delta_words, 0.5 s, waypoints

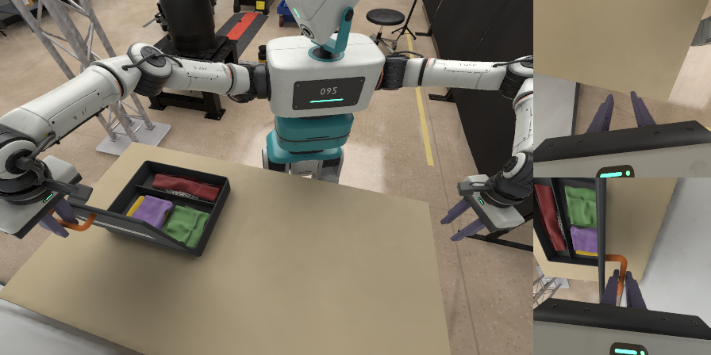R -435 453 225, -34 94 6, -28 -4 -96, 16. L 507 628 292, 0 100 0, -11 0 99, 40. Base. Camera 780, -2 79 61, 100 2 0

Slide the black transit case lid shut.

R right 0 tipaway 0 close 6 L right 0 B500500500
